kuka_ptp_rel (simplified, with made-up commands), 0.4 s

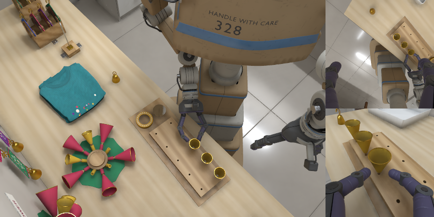R joints -31 4 -41 90 32 3 88, 257 -104 65, 86 16 -48, 18 -98 0, 29, tips 0 -23 146, 0 22 146. L joints 124 2 -110 82 -76 36 -101, 399 92 426, 0 0 -100, 0 -100 0, 126, tips 0 75 146, 0 -74 147. Torso joints 633. Base. Camera 658 -201 1130, -43 -2 -90, -9 100 2

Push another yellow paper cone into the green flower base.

R: PTP_REL {A1 1.06, A2 -0.48, A3 0.35, A4 -1.28, A5 -0.40, A6 -0.03, A7 0.37}
